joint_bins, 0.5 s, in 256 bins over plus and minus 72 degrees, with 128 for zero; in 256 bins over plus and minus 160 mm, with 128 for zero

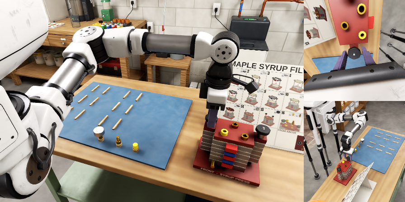R joints -15 103 86 103 76 91 -6, 630 -300 172, 1 0 -100, -99 -12 -1, 45. Torso joints 653. Base. Camera 130 -317 567, 76 32 -57, 37 -93 -3

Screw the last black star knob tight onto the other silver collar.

127 137 135 128 121 119 26 104 128 128 128 128
